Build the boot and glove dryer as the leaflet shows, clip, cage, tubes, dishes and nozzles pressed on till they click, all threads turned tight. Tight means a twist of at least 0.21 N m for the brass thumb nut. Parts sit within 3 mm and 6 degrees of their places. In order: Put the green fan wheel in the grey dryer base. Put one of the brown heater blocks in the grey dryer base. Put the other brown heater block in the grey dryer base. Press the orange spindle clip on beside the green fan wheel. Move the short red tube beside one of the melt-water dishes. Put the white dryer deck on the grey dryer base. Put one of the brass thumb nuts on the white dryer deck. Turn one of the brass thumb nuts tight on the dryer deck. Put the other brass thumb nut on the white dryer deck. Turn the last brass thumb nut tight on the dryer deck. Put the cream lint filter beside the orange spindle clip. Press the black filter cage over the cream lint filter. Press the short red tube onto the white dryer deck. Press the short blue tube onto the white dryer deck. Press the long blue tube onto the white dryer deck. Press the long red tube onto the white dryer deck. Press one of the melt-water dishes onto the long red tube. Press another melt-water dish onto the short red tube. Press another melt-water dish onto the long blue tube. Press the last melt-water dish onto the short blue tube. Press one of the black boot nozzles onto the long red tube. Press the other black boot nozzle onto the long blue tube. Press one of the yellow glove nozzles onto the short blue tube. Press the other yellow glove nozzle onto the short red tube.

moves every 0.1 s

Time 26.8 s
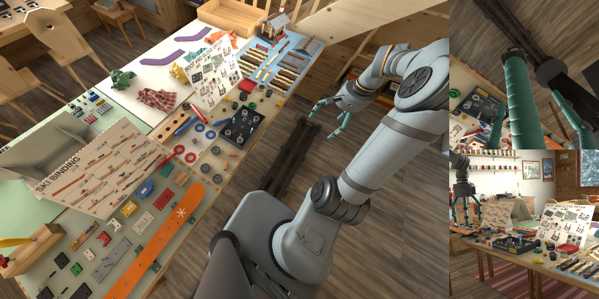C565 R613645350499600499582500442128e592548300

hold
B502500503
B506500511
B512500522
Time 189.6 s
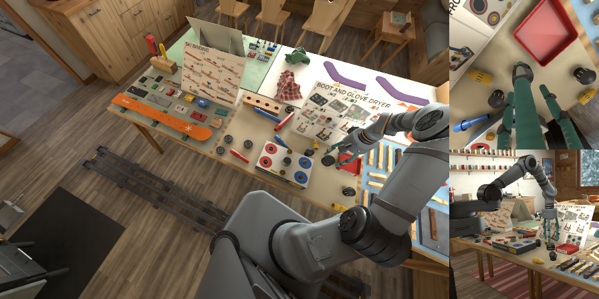C565 R645689330499600499589500454072e624572296

hold
R500508500500500500491
R499515501
R499519501
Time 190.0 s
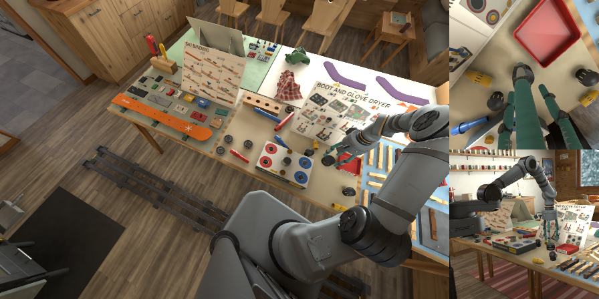C565 R645693330499600499589500454064e625574297

R500519501501501500500
R500517500
R500513500
R500507500
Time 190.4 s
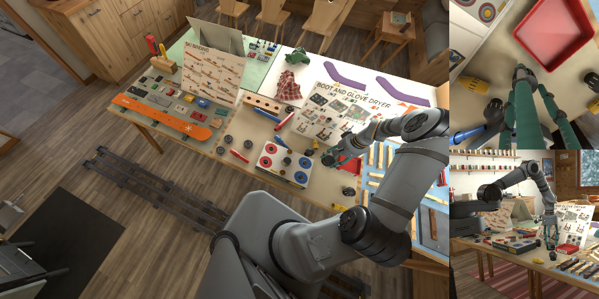C565 R645700330499600499588500453063e626579300

hold
hold
R500500500500500500477
hold
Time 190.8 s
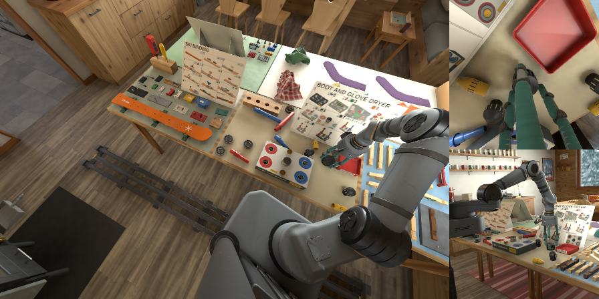C565 R645701330499600500588500453063e626580300

hold
hold
hold
hold
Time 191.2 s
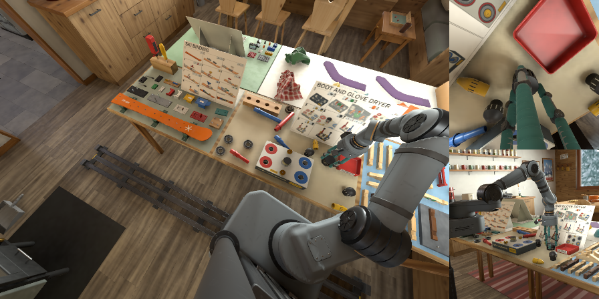C565 R645701330499600500588500453054e626580300

hold
hold
R499498499
R498489499
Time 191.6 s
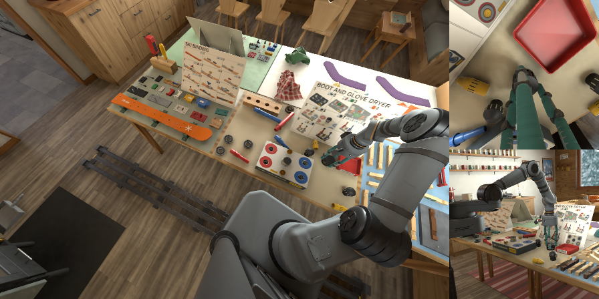C565 R645700330499600500588500453054e626579299

R495479500
R484472499499500501500
R472470498
R462474497499500502500
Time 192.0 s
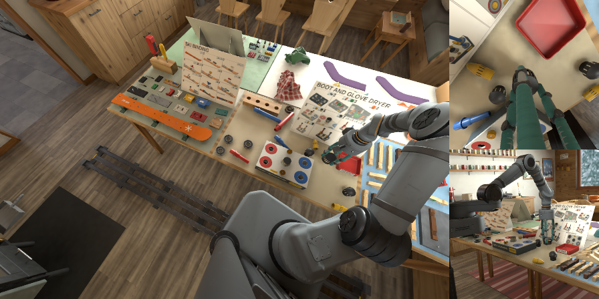C565 R638689329499600500588501453054e620569296

R456481496e475480493
R454487496499500502500
R453489496499500503500
R452490497499500503500
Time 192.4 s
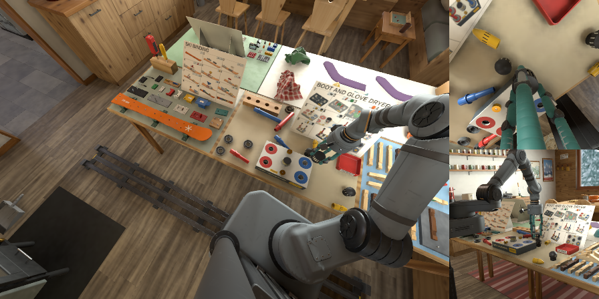C565 R618682327497600499588502453054e609561294

R452490497499500503500
R452490496
R453491496499500503500
R453492496
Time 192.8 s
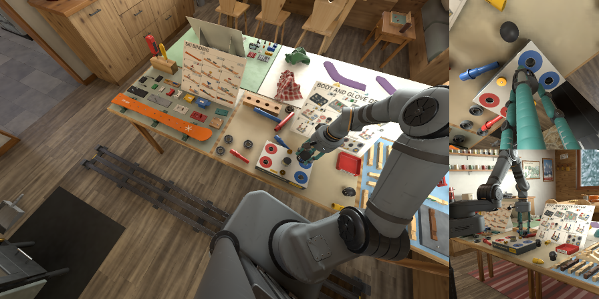C565 R597678326494600498588504453054e597555293

R456495496499500502500
R466500497499500502500
R478505499
R491505500
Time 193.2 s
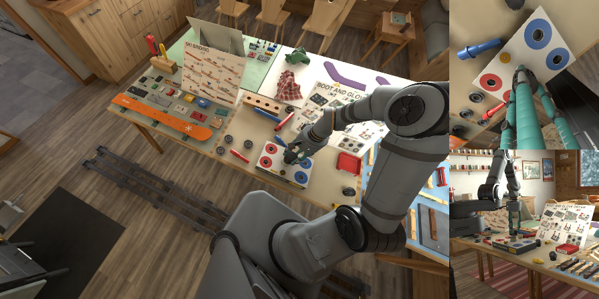C565 R582677324493600497588505453054e589554294

R498502500
hold
hold
R502502500
